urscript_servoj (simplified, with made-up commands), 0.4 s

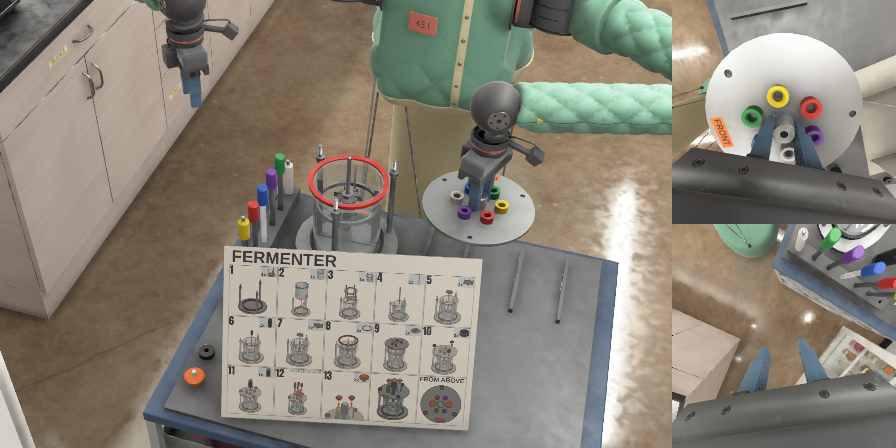R joints 103 80 -85 127 -77 103 -80, 556 -429 290, 0 0 -100, 78 63 0, 39. L joints 101 50 -94 126 98 -89 -38, 610 153 205, 1 0 -100, 91 -41 1, 26. Torso joints 713. Base. Camera 1897 184 1304, -71 -17 -68, -25 97 2
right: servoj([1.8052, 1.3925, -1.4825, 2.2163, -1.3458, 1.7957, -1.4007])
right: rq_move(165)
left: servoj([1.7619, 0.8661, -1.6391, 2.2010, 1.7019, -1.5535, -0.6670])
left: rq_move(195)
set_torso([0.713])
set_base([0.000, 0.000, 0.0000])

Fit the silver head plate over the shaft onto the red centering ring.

right: servoj([1.8043, 1.3923, -1.4833, 2.2177, -1.3474, 1.7936, -1.3995])
left: servoj([1.8234, 0.6962, -1.5813, 2.1376, 1.7938, -1.5835, -0.5566])
left: rq_move(255)
set_torso([0.714])
set_base([0.000, 0.000, -0.0003])
